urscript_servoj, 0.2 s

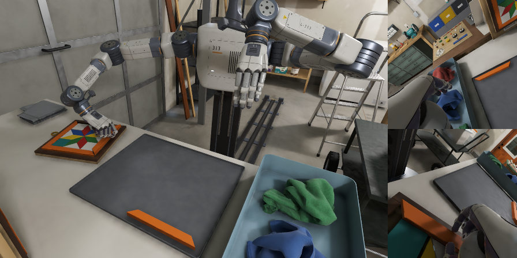R joints 57 76 -76 79 124 -76 -104, 435 -454 32, 0 0 -100, -9 100 0, 10, tips 17 30 107, 19 65 108, 7 45 63, -10 43 56, -22 42 51. L joints 102 38 -73 112 72 -98 70, 525 113 359, 0 0 -100, -100 0 0, 96, tips 15 12 123, 21 -106 124, 4 -106 125, -13 -107 122, -28 -104 102. Torso joints 686. Base. Camera 1144 156 608, -82 -24 -52, -29 96 3
servoj([0.9932, 1.3259, -1.3285, 1.3741, 2.1686, -1.3303, -1.8141]) # right
rq_move(229) # right
set_thumb([0.017, 0.030, 0.107]) # right
set_index([0.019, 0.065, 0.108]) # right
set_middle([0.007, 0.045, 0.063]) # right
set_ring([-0.010, 0.043, 0.056]) # right
set_little([-0.022, 0.042, 0.051]) # right
servoj([1.7724, 0.6650, -1.2734, 1.9598, 1.2545, -1.7090, 1.2206]) # left
rq_move(0) # left
set_thumb([0.015, 0.012, 0.123]) # left
set_index([0.021, -0.106, 0.124]) # left
set_middle([0.004, -0.106, 0.125]) # left
set_ring([-0.013, -0.107, 0.122]) # left
set_little([-0.028, -0.104, 0.102]) # left
set_torso([0.686])
set_base([0.000, 0.000, 0.0000])

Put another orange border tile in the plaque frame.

servoj([0.9937, 1.3246, -1.3274, 1.3679, 2.1681, -1.3339, -1.8172]) # right
rq_move(255) # right
set_thumb([0.018, 0.042, 0.101]) # right
set_index([0.020, 0.054, 0.103]) # right
set_base([0.000, 0.000, -0.0001])
